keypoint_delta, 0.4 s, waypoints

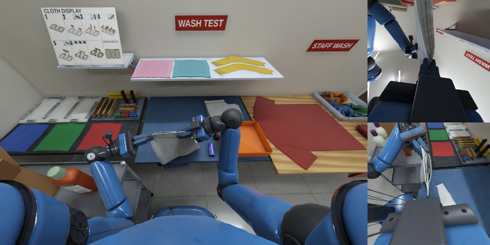R -15 449 307, -83 55 8, -2 -17 98, 9. L -152 459 302, 93 -6 36, -36 -10 93, 7. Base. Head 0 50. Camera 1578, 0 77 64, 100 0 0

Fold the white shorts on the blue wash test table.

R500498500500499504500501496 L500501500502498496498498504 B500500500 E503501
